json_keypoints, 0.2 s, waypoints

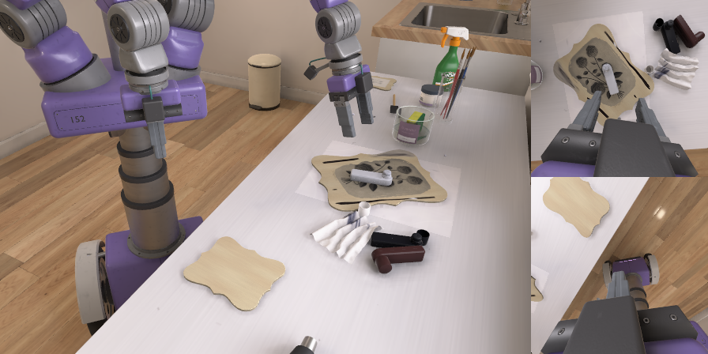R 427 47 953, 0 0 -100, 0 -100 0, 0. L 395 482 921, 24 21 -95, 48 -87 -8, 63. Camera 1103 30 1332, -79 26 -56, 31 95 0
{"right": {"points": [426.6, 46.8, 1073.1, 426.5, 56.8, 953.1, 426.5, 36.8, 953.1]}, "left": {"points": [366.0, 456.8, 1034.5, 414.4, 446.1, 917.6, 374.6, 518.7, 923.9]}}

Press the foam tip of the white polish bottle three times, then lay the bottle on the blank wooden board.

{"right": {"points": [427.0, 46.7, 1073.1, 426.9, 56.7, 953.1, 426.9, 36.7, 953.1]}, "left": {"points": [362.0, 457.6, 1014.6, 419.9, 458.4, 901.6, 370.6, 524.9, 907.2]}}
